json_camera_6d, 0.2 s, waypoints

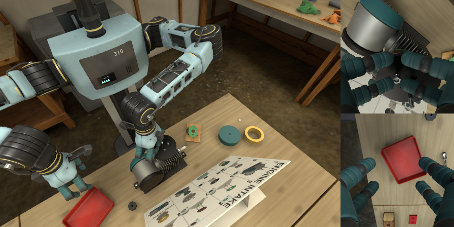R -273 199 511, 8 60 79, 54 64 -54, 54, tips 18 -35 131, 19 35 131, -19 34 131, -19 -35 131. L -61 122 595, 7 60 79, 34 -76 55, 7, tips 19 12 109, 19 -12 109, -19 -11 109, -19 12 109. Base. Camera 723, -7 -60 -79
{"right": {"position": [-0.273, 0.199, 0.511], "rotation": [0.835, -0.473, 0.281, 0.545, 0.642, -0.540], "gripper": 0.054, "thumb": [0.018, -0.035, 0.131], "index": [0.019, 0.035, 0.131], "middle": [-0.019, 0.034, 0.131], "ring": [-0.019, -0.035, 0.131]}, "left": {"position": [-0.061, 0.122, 0.595], "rotation": [-0.938, -0.231, 0.259, 0.340, -0.762, 0.551], "gripper": 0.007, "thumb": [0.019, 0.012, 0.109], "index": [0.019, -0.012, 0.109], "middle": [-0.019, -0.011, 0.109], "ring": [-0.019, 0.012, 0.109]}, "base": [0.000, 0.000, 0.000]}

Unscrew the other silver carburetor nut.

{"right": {"position": [-0.273, 0.199, 0.511], "rotation": [0.840, -0.467, 0.276, 0.537, 0.649, -0.539], "gripper": 0.054, "thumb": [0.018, -0.035, 0.131], "index": [0.019, 0.035, 0.131], "middle": [-0.019, 0.035, 0.131], "ring": [-0.019, -0.035, 0.131]}, "left": {"position": [-0.061, 0.120, 0.596], "rotation": [-0.871, -0.351, 0.344, 0.487, -0.715, 0.501], "gripper": 0.007, "thumb": [0.019, 0.011, 0.109], "index": [0.019, -0.011, 0.109], "middle": [-0.019, -0.011, 0.109], "ring": [-0.019, 0.012, 0.109]}, "base": [0.001, 0.000, 0.001]}
